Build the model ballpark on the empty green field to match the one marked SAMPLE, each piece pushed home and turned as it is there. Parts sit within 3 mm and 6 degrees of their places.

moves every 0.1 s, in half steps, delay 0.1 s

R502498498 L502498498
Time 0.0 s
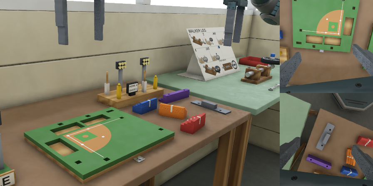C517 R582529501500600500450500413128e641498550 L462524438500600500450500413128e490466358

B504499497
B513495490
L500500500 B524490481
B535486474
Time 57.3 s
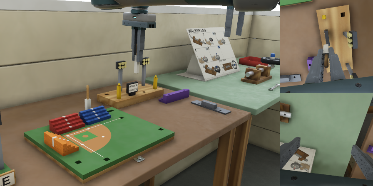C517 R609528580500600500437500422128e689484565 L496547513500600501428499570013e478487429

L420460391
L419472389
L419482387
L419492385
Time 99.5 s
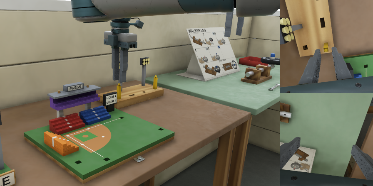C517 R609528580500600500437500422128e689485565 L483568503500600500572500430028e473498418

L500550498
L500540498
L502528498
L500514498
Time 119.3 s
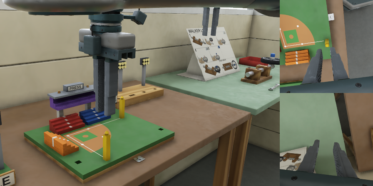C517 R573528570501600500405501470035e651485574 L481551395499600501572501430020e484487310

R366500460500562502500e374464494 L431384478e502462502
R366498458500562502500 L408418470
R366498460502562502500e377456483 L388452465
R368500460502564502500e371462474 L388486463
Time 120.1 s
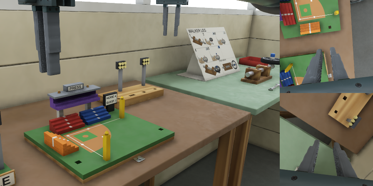C517 R528530557501600500409501541035e608477567 L453535387501600501572500430020e484483309

R392566469502552502500
R415576475502542502500
R441582482502530502500
R468570492
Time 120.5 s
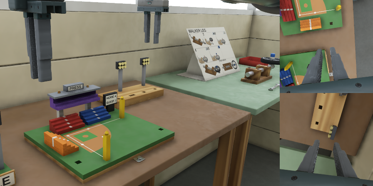C517 R510540552501600500424501565035e593482560 L451537386500600500572500430020e485484309

R486554497
R498528500500502502500
hold
hold
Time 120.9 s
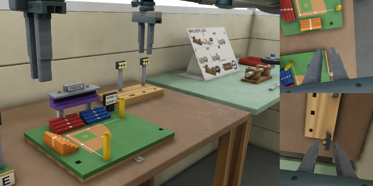C517 R507549551501600500428501569035e592486559 L451537386500600500572500430020e485484309

R502500500
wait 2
R504498500
hold
R508498502 L504496502
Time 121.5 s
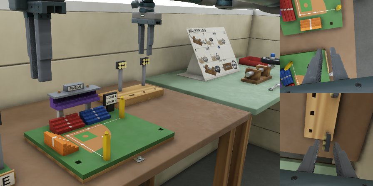C517 R507549551501600500428501569035e592486559 L451537386500600500572500430020e485484309

L506496502
hold
hold
R504498500
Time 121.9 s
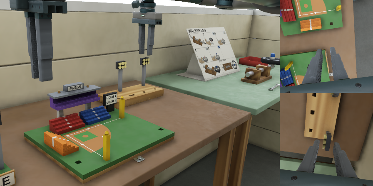C517 R508549552501600500428501569035e592486560 L451537386500600500572500430020e485484309

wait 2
R502504500
R502510502
R502522502
R502532500
R502540500
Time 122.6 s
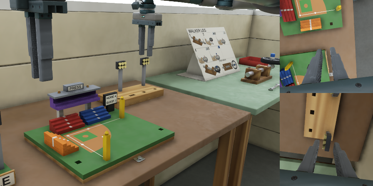C517 R507552552501600500428501569035e592487560 L451537386500600500572500430020e485484309

R502542498
R502536500
R502524500
R502514500
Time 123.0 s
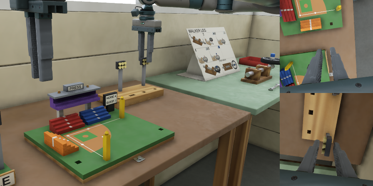C517 R507558552501600500428501569035e592491559 L451537386500600500572500430020e485484309

hold
hold
R504498500
R504498500500500502465
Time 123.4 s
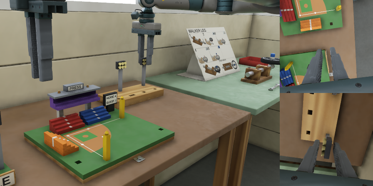C517 R507560552501600500428501569035e592491559 L451537386500600500572500430020e485484309

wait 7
R502498500
hold
hold
R500486498
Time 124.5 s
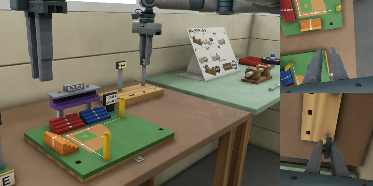C517 R507560552500600500428500569018e593491560 L451537386500600500572500430020e485484309

R500472498
R500446498
R502426494500502500500
R506414468500514500500
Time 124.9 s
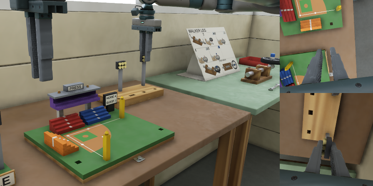C517 R507553552500600500428500569018e592488559 L451537387500600500572500430020e485484309

R510418434500526500500
R514440401500540500500
R513464379500548500500
R516484367498554500500
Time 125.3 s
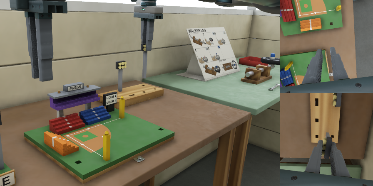C517 R508542538500600501443499582018e591482559 L452537386500600500572500430020e485484309

R516494363498554500500
R516498363498556500500e463496476
R516500363498556500500
R516498363498556500500
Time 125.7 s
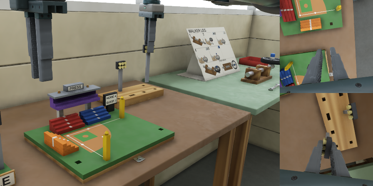C517 R510541515500600501471499596018e585481555 L451537386500600500572500430020e484484309

R518498361498556500500
R518498361498556500500
R518498363500556500500
R516498363500556500500
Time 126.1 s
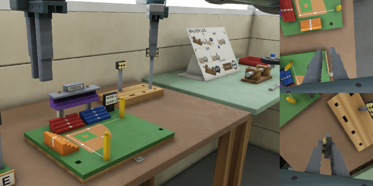C517 R512541492500600500503500600018e576481548 L451537386500600500572500430020e484484309

R516498363498556500500
R516498363498556500500
R516498363498556500500
R516498363500556500500
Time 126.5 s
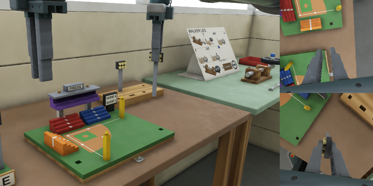C517 R514542469500600500535500594018e565480537 L451537386500600500572500430020e484484309

R516502363500556500500
R516514369500554500500
R515528381498548500500
R513540413498536500500
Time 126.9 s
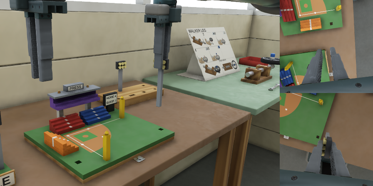C517 R517544447500600501562499579018e554479523 L451537386500600500572500430020e484484309

R509544446498522500500
R506540474
R505532490
R504522496500502502500
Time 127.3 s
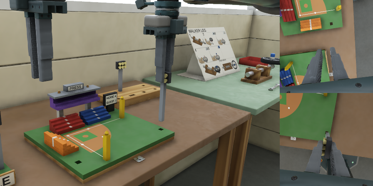C517 R517551440501600500569500572018e551484518 L451537387500600500572500430020e484484309

R502514500
hold
hold
hold
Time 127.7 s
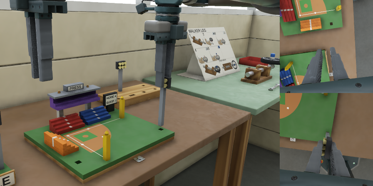C517 R517553440500600500570500572018e551485518 L451537386500600500572500430020e484484309

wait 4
R504502500
R506506498
R506510498
R506512498
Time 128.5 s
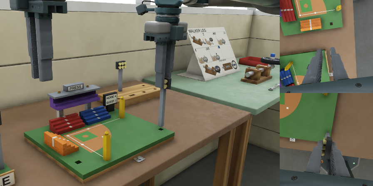C517 R518554440500600500570500572018e551485518 L451537386500600500572500430020e484484309

R504512498
R504512500
R502512500
R502512500
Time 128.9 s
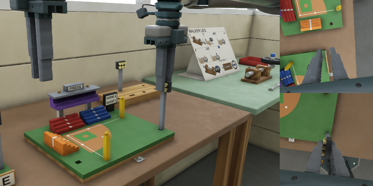C517 R518556440500600500570500572018e551487518 L451537386500600500572500430020e484484309

R504514500
R504514500
R504514500
R504512500
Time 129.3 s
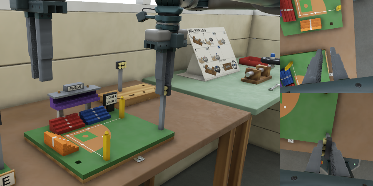C517 R518559440500600500569500572018e551488518 L451537386500600500572500430020e484484309

R504512500
R504514500
R502498500
hold
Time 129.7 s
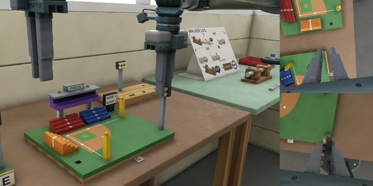C517 R518559439499600500569500572018e551488517 L452537386500600500572500430020e484484309

hold
hold
hold
hold
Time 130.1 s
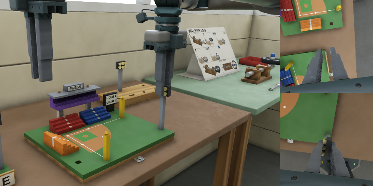C517 R518559440500600500570500572018e551489517 L451537386500600500572500430020e484484309

R504498500500500500510
hold
R504498500500500500504
hold
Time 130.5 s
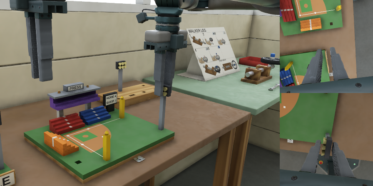C517 R518559440500600500570500572028e551488517 L451537386500600500572500430020e484484309

R502494500 L504498506500500500515
R502482500 L507498516
R502462500 L512498537
R504438500 L516496561
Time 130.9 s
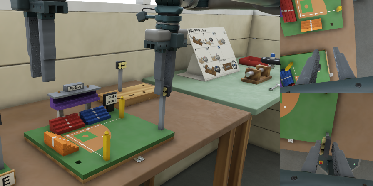C517 R518556439500600500570500572028e551487517 L452537389500600500572500430035e483484311

R509416511 L523496586
R520400527 L528496608
R537398550 L531498624
R556410573 L534498634
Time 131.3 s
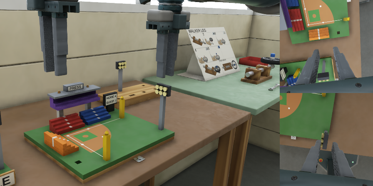C517 R520542443499600500570500572028e554478521 L455536405500600500572500430035e475484324

R569432592 L534498636e449494619
R576454605 L536498636e455490621
R580474609 L534496636
R581488613500500498500 L534496636
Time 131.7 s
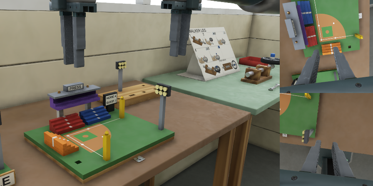C517 R531532459499600500570501572028e566473537 L461537428500600500572500430035e467482344

R583494613 L534496636
R583498613 L534498636
R583500613 L534498636
R585500613 L534498636
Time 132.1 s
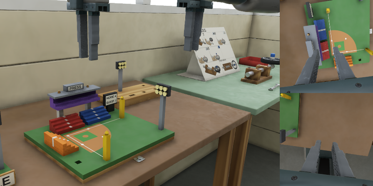C517 R544532478499600500570501572028e583474553 L466536450500600500572500430035e463482367

R585500613 L534498634
R583498613 L534498634
R583500613 L534496636
R583498613 L534496636
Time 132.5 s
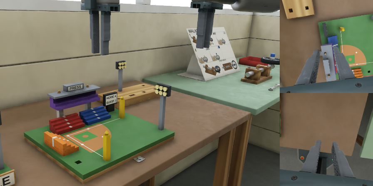C517 R558532497499600500569501572028e606477566 L471536473501600500572499430035e464482389

R583500613 L534496636e532490636
R581500611 L534498634
R578504605 L532498634
R569510592 L532498634
